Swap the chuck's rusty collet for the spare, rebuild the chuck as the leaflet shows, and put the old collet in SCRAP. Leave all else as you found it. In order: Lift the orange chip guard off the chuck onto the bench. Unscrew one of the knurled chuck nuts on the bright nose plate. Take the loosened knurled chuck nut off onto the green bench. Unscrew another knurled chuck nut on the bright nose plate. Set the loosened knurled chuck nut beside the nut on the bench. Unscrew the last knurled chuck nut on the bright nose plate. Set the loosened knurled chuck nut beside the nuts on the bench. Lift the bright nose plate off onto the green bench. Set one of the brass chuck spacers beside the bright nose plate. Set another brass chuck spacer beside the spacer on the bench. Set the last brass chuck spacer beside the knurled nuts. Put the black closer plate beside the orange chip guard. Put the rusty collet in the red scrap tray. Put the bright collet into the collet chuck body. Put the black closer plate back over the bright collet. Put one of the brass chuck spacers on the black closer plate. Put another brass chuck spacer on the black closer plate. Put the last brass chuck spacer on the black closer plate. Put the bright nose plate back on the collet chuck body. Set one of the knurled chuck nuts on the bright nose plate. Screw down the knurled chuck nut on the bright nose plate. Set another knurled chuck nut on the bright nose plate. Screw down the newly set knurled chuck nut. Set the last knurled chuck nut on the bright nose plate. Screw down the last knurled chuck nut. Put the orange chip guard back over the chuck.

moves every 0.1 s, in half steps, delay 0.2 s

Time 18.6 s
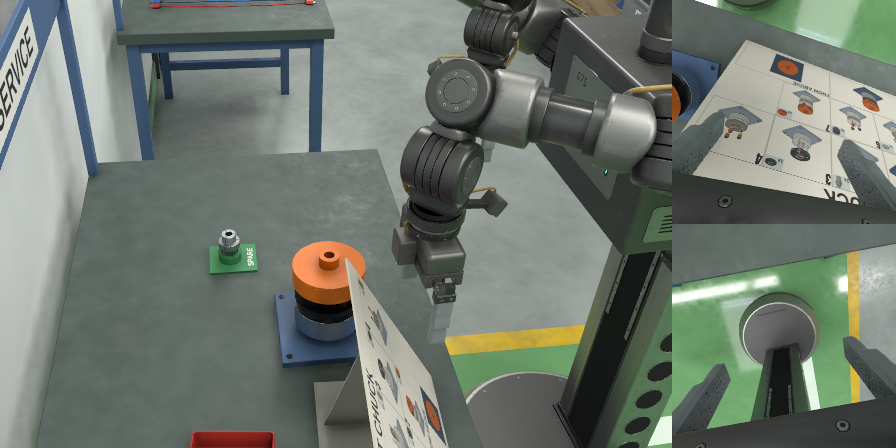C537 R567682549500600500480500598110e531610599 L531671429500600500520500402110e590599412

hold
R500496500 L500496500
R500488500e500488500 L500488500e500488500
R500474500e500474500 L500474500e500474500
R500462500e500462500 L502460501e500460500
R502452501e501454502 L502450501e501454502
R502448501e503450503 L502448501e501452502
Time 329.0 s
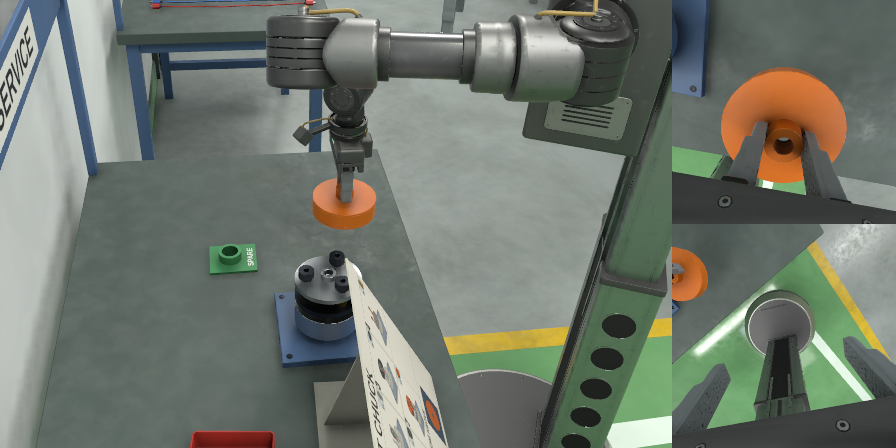C537 R557640587500600500530500595110e549566647 L508705539500600501487499599033e490610487

L487430404e522420400
L487430404e531428395
L487430404e539444388
L487436400e547458385
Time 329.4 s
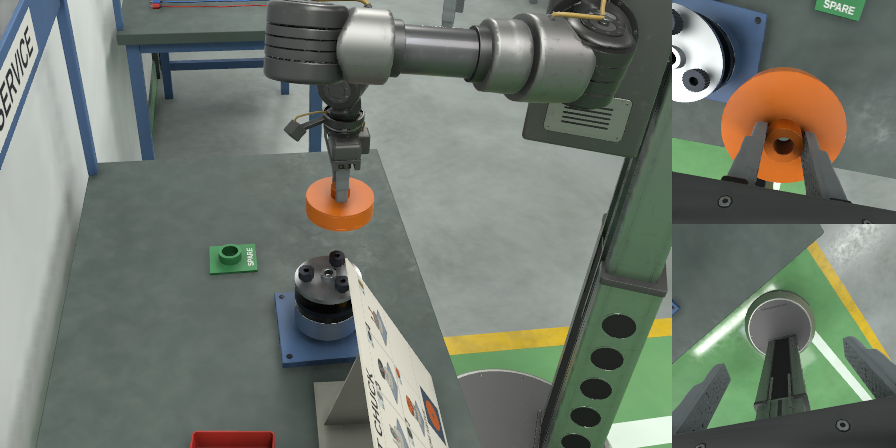C537 R557640587500600500530500595110e549566648 L505691520500600501487499599033e492596467

L486448397e554472386
L487486400e549500399
L487528409
L490570435
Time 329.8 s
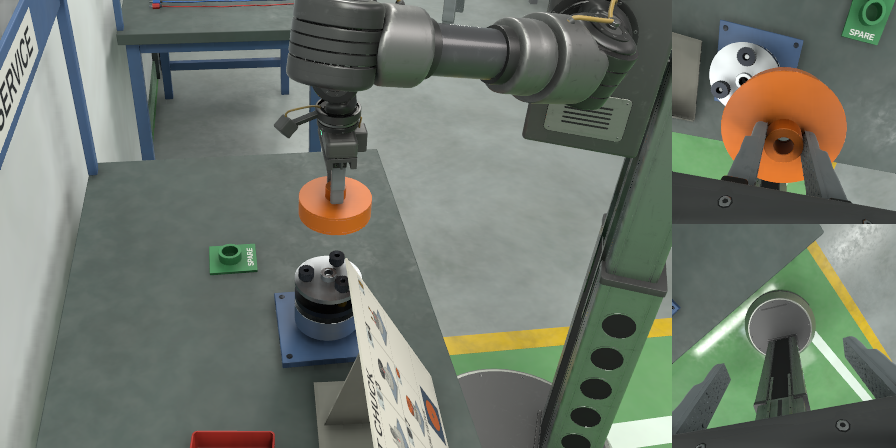C537 R557640587500600500530500595110e549566648 L503679500500600501487499599033e501588444

L493594465
L497590487
L501568498
L501536503
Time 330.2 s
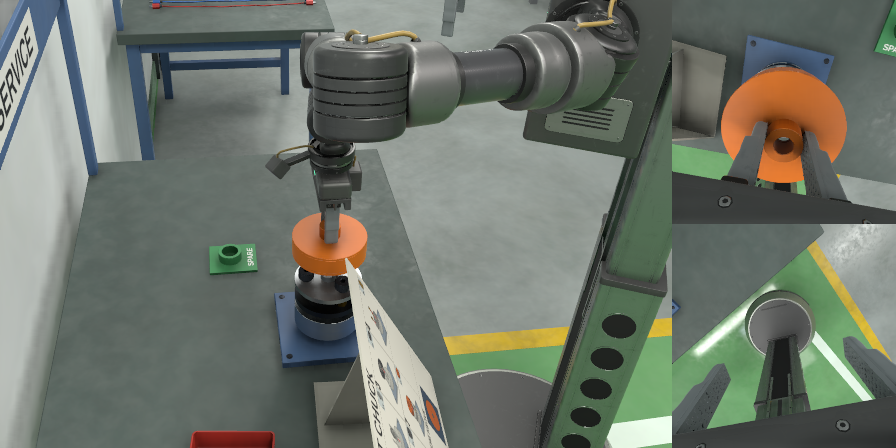C537 R557640586500600500530500595110e549566648 L501690486501600500487500599033e506597432

L502514501
hold
hold
hold
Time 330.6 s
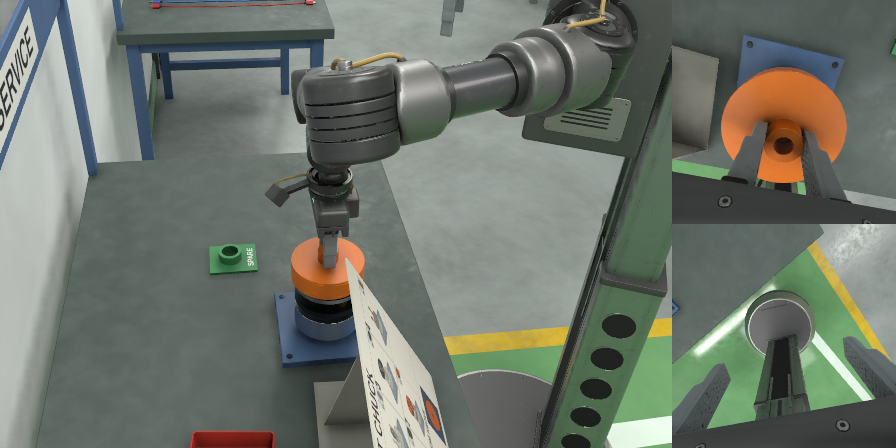C537 R557640587500600500530500595110e549566648 L501699486500600500487500599033e505603432

L499506502
L501512503
L502516501
L502514501
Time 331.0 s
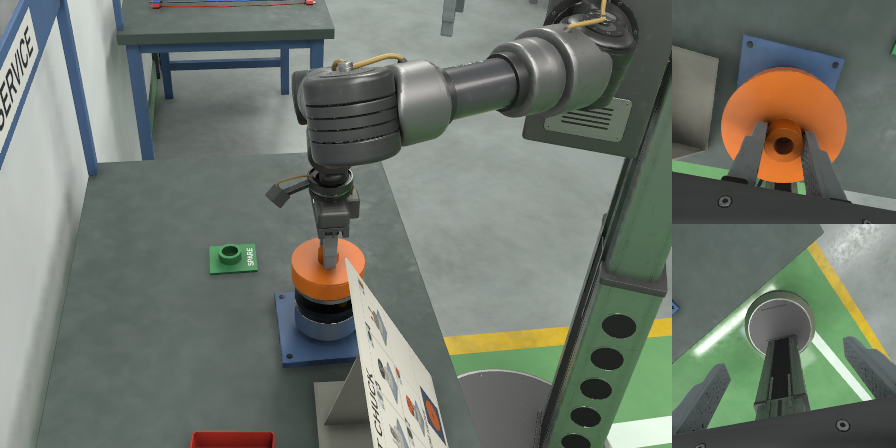C537 R557640587500600500530500595110e549566648 L501700486500600500487500599033e505603432

hold
hold
hold
L497500501
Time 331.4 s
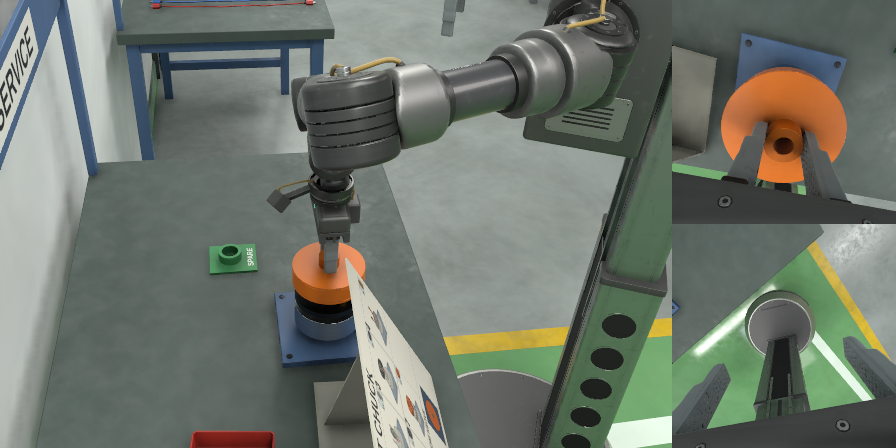C537 R557640587500600500530500595110e549566648 L501702486500600500487500599033e505605433

hold
hold
hold
L500500500
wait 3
L499500502500500500519
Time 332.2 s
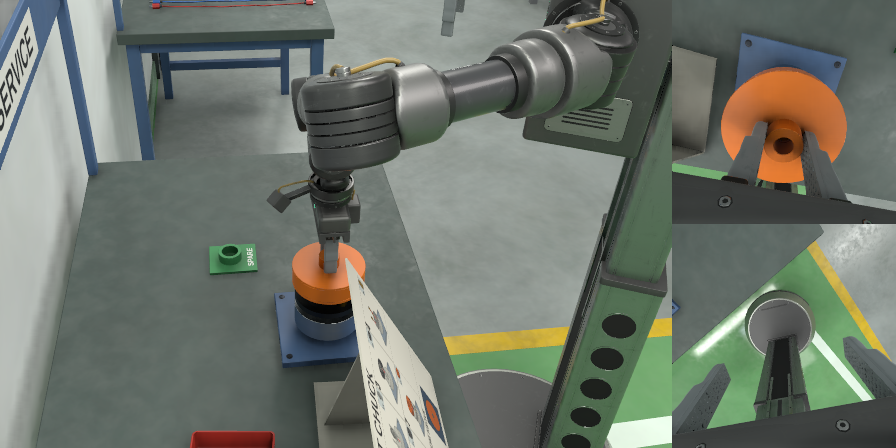C537 R557640587500600500530500595110e549566648 L501702486500600500487500599033e505605433

hold
hold
hold
L500500500500500500540
L501482498500500500540
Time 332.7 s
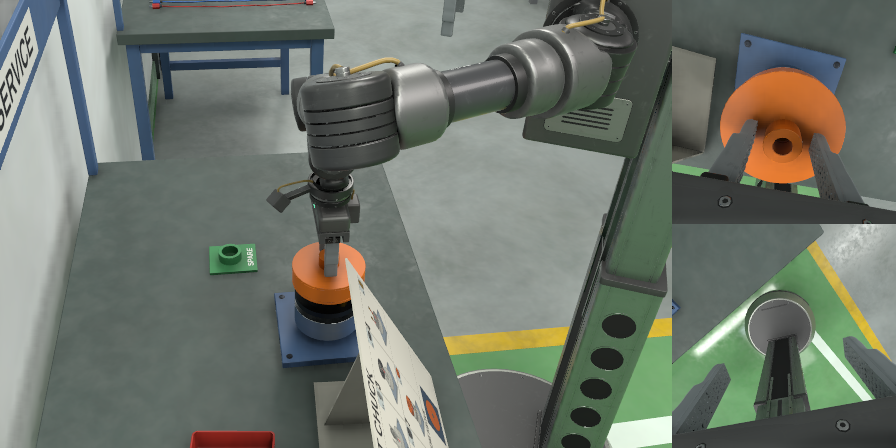C537 R557640587500600500530500595110e549566648 L501702486500600500487500599052e505605433

L501456498500500500540
L505428507500500500529
L517408520
L534408539e493430532
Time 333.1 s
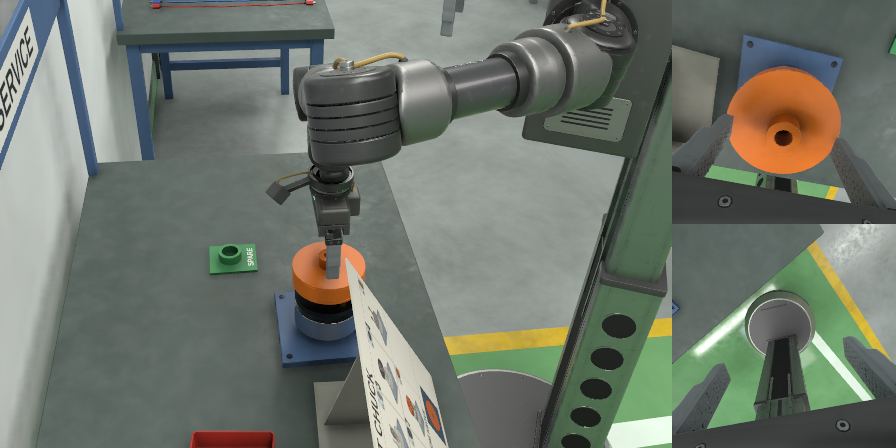C537 R557640587500600500530500595110e549566648 L501697486500600500487500599102e505603432

L551422559e483414563
L558446564
L551466556
L533482536
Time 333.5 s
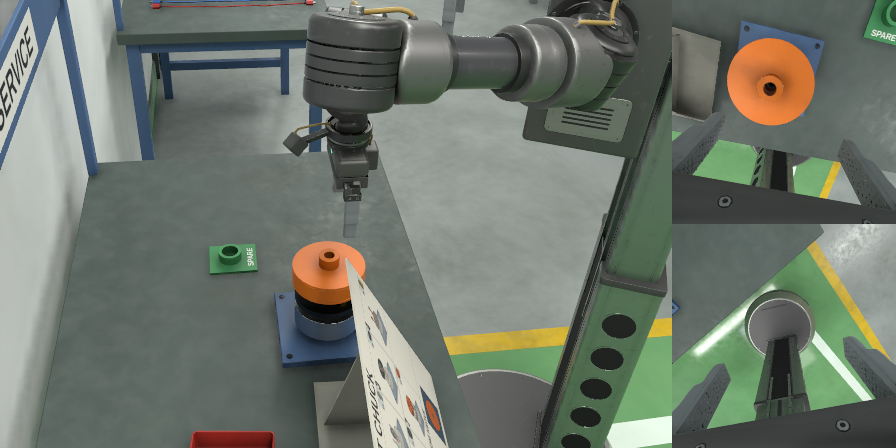C537 R557640586500600500530500595110e549566648 L508680494499600500487500599109e504589437

L515492514
hold
hold
hold
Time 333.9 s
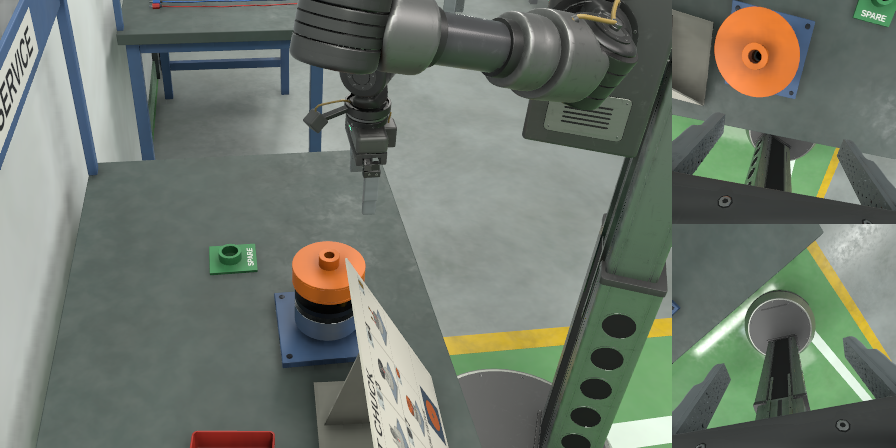C537 R557640587500600500530500595110e549566648 L514676501500600500487500599109e501583447

hold
hold
hold
hold
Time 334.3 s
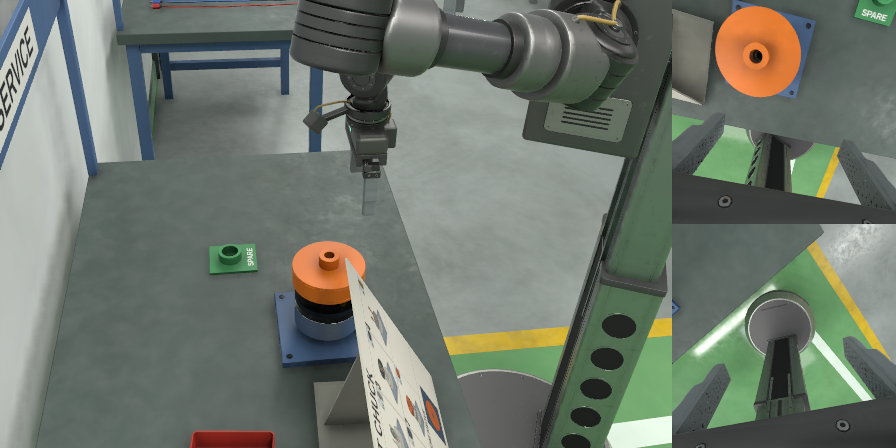C537 R557640587500600500530500595110e549566648 L514676501500600500487500599109e501583447

hold
hold
hold
hold
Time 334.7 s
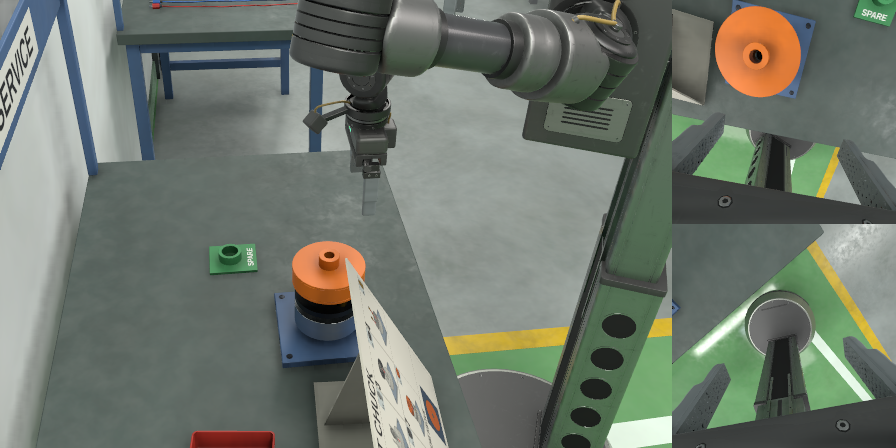C537 R557640587500600500530500595110e549566648 L514677501500600500487500599109e501583447

hold
hold
hold
L500500500
hold
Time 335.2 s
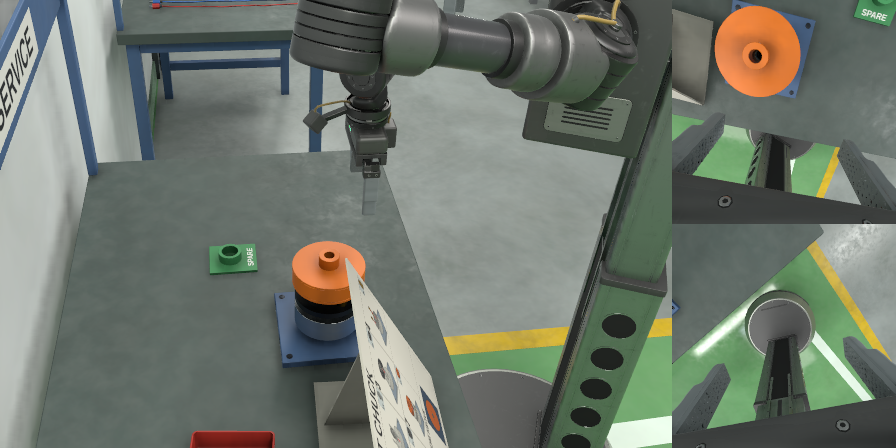C537 R557640587500600500530500595110e549566648 L514676501500600500487500599109e501583447

hold
hold
hold
hold
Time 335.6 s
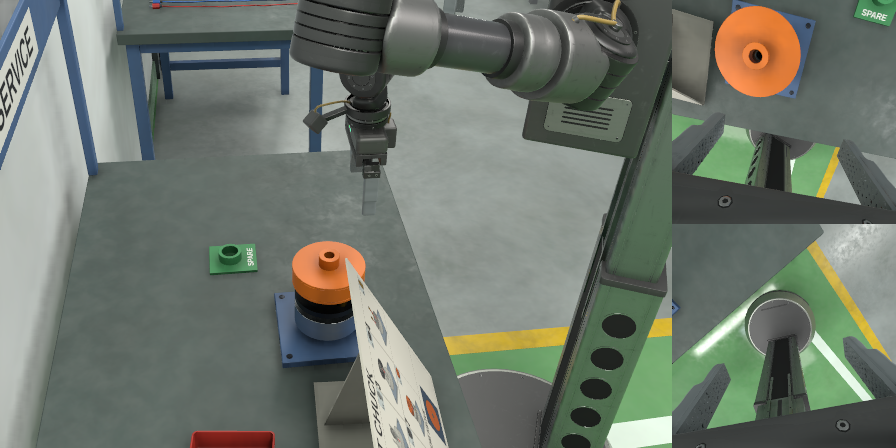C537 R557640587500600500530500595110e549566648 L514677501500600500487500599109e501583447

done
